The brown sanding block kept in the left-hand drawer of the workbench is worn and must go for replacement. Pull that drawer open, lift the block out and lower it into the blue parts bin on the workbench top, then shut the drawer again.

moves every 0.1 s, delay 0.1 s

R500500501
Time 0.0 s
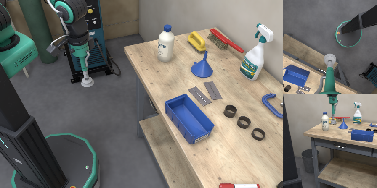C547 R454647392501600499417501555040e392538425

R501504505499499498500
R502511511498497495500
R504520519496494491500
R506528525495492488500
R507532528494490486500
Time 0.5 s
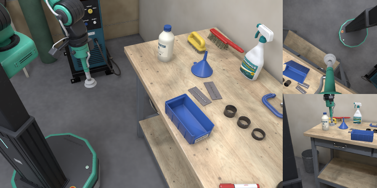C547 R456653398510599495414512550040e391538427

R508533529494490486500
R509533529495490485500
R510534530496490485500
R511534529495490485500
R512533530495490484500
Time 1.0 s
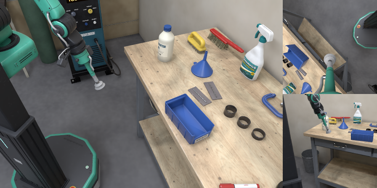C547 R460672413537592490413538531040e394539431

R513532532496490484500
R513533532497489484500
R514534531497489484500
R515533531498490484500
R516533531499490483500
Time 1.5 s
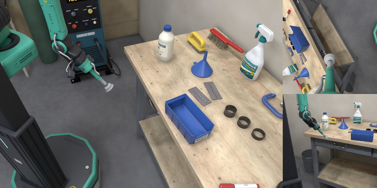C547 R467690430563578493423563511040e415555435

R516534531499489483500
R516534532500489484500
R516533531501489484500
R516532530502489484500
R517532530502488484500
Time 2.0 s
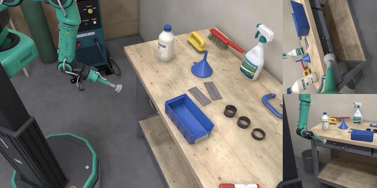C547 R476708447582556508444583498040e432588442

R518533531502488485500
R518533532503488485500
R518532531503489485500
R517530529502490486500
R515525524502492489500
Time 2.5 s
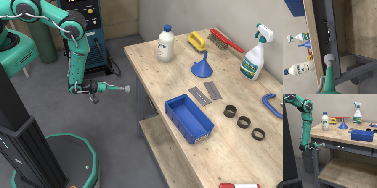C547 R485725464591531528470595492040e434622446

R511518517502494492500
R507510509501496495500
hold
R501500500
hold
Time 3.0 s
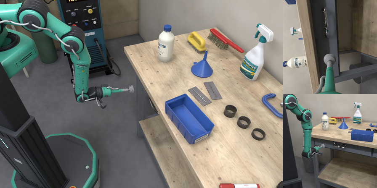C547 R489732470591520535481598493040e431639447

hold
R507499503
R517498509
R529498515
R537497519
R537497518
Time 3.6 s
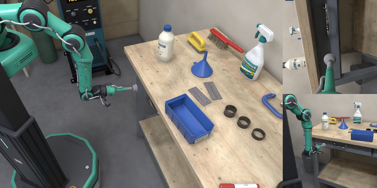C547 R496732474591520535481598493040e431638449

R530497515
R522498511
R516499507
R511500505
R511498504
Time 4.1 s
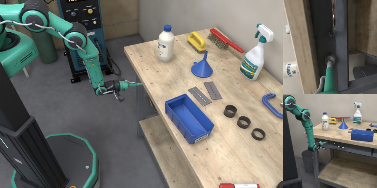C547 R511731481591521535481598493040e432639454

R509497504
R505498502
hold
R502498501500500500460
hold
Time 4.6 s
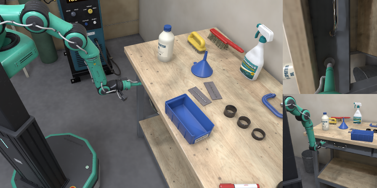C547 R514731482591521535481598492040e432640454

hold
hold
hold
hold
hold
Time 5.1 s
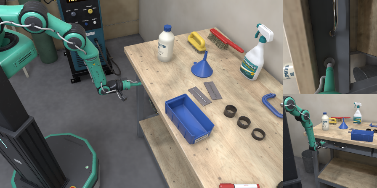C547 R514731482591521535481598493000e432640454

R497498498
R490498496
R479498492
R470498488
R463498486
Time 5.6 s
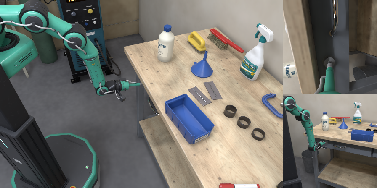C547 R511731481591521535481598493000e432639454

R462498485
R463498486
R462497486
R461497485
R460497485
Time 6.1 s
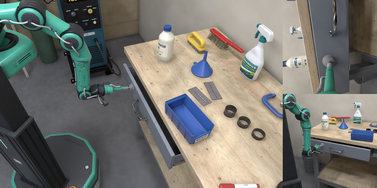C547 R489731472591521535481598493000e431637449

R460497485
R460497485
R461497485
R461497486
R461497486
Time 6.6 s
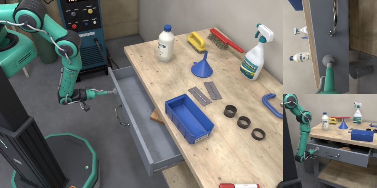C547 R467731464591520535481598493000e427641441

R462497486
R467497488
R474497491
R482497494
R488497497
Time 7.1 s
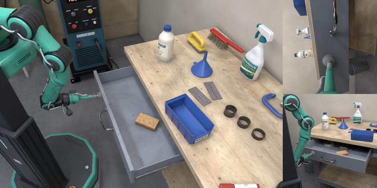C547 R449731457591520535481598492000e421646424

R494497499
hold
hold
hold
R500497502500500501530
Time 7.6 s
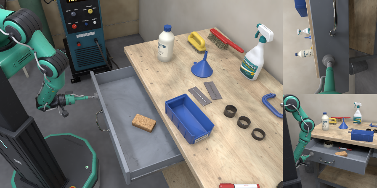C547 R445731455591520535481598492000e418646419

hold
hold
hold
R494498498
R485492494
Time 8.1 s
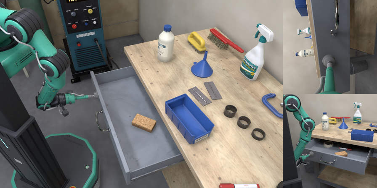C547 R445730456591520536481598492040e418646418

R484479493501500499500
R488463497502500497500e491482465
R501456497501501497500
R515459493499504497500
R529472487498508500500
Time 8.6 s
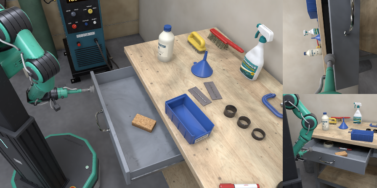C547 R441714452593517534484598494040e414638404

R539488481496511504500
R544497478494513508500
R541501478494514510500
R537504480494514512500
R534506481494513514500
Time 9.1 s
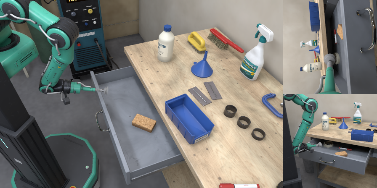C547 R462709442594531513471595490040e431618426

R533507482495511515500
R533509483496508517500
R532510484497505519500
R530510484498504519500
R528511485499503519500
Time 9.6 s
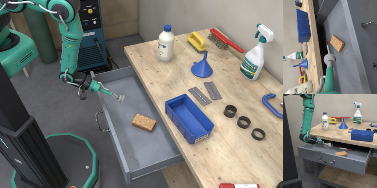C547 R480713433582557496443581489040e435597435

R526512486499502520500
R525512487500501520500
R524512488500500520500
R522512488500500520500
R521512489501501519500
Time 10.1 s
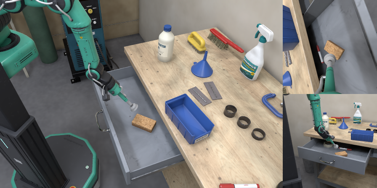C547 R495720425557582494418557490040e435587432

R516510491501501515500
R511507493501500511500
R505504497501500507500
R502501499500500503500
hold
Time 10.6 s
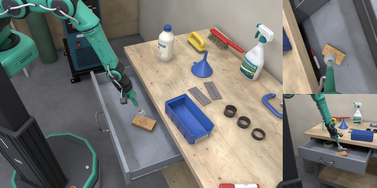C547 R502724421539592495408538492040e438591430

hold
hold
hold
R498499501
hold
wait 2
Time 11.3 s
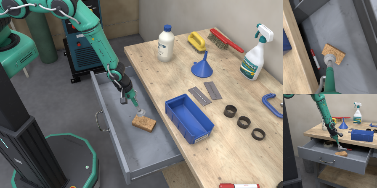C547 R502724421539592495408538491040e438591430

R498506503501499504500
R497514504502499507500
R497519505504498509500
R497521506506497509500
R498520507508497507500
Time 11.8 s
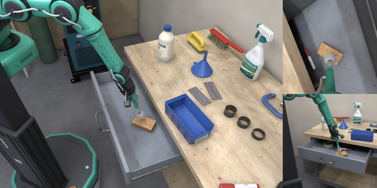C547 R501731423529596500405528490040e439596430

R499519506508497505500
R501516504505498503500
R501513502502499501500
R502511502
R501510502
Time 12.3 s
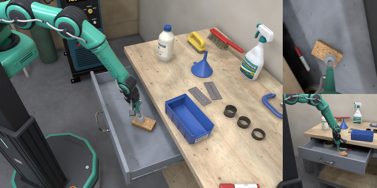C547 R501740425521597509403522489040e440608427

R500506501
hold
hold
R499501501501500499460
hold
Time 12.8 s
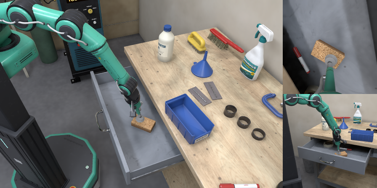C547 R502742425522597510403523489040e440611427

R499500500500500500500
hold
hold
hold
hold
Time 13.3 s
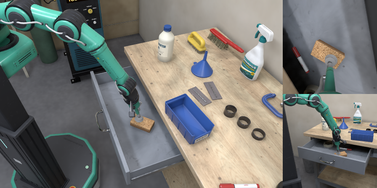C547 R500742425521597510403523489000e440612427

hold
hold
hold
hold
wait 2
R504502501
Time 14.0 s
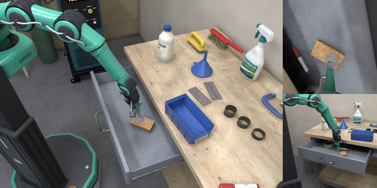C547 R501742425521597510403522489000e440612427

R505502501
hold
hold
R499492500499501499500
R495481498498503498500
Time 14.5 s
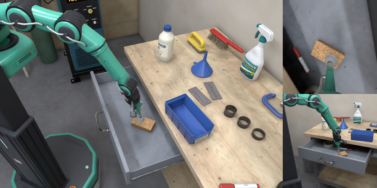C547 R501742425521597509403522489000e440613427

R493470497497505497500
R492464496497506496500
R495459496497506496500
R499458497498506496500
R504455498499507494500
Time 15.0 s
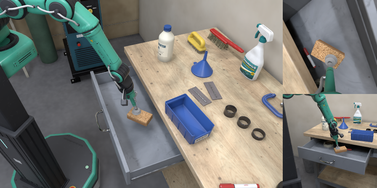C547 R497723423528596502404528497000e438593428

R505452499500507493500
R506450499500507493500
R507450499500508493500
R508450499501507493500
R509450499501507493500
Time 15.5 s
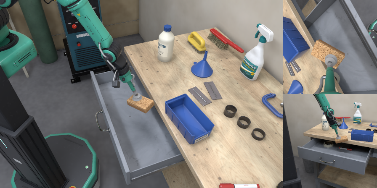C547 R499696422539592496409539510000e429571430

R515452497502508492500
R524458494503508491500
R536469490503508492500
R546481488503508493500
R551493487503507493500
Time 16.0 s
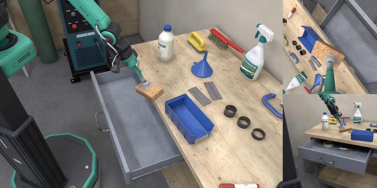C547 R511674418550586494417550526000e421559431

R552500486503507493500
R551502486502507494500
R551503486502506494500
R549504486501506494500
R545504487500506495500
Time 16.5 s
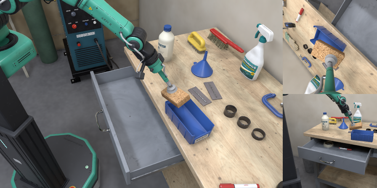C547 R537674409556582491426555538000e432575427

R536502490500505495500
R525502494500504496500
R514501496
hold
hold
